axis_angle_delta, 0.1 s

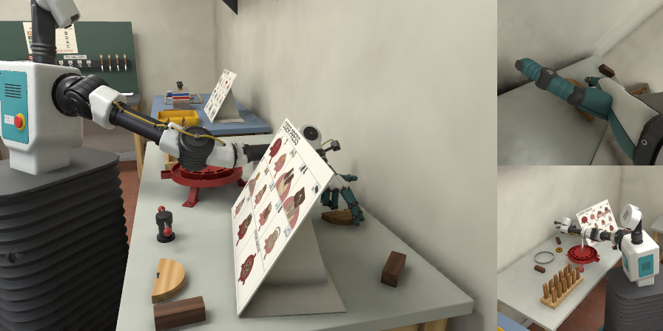R 286 -838 9, -10 -8 -99, -45 -89 11, 96, tips 123 19 42, 24 130 111, 4 132 119, -10 40 66, -21 39 60. Base. Camera -589 -1078 454, 81 48 -33, 50 -86 0

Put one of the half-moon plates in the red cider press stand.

position: 0.3 0.3 -0.9; rotation: 0.84 -0.55 -0.02 0.5; index: 0.0 0.0 0.0; middle: 0.0 -0.1 0.0; ring: 0.0 0.0 0.0; little: 0.0 0.0 0.0
base: 0.0 0.0 0.0
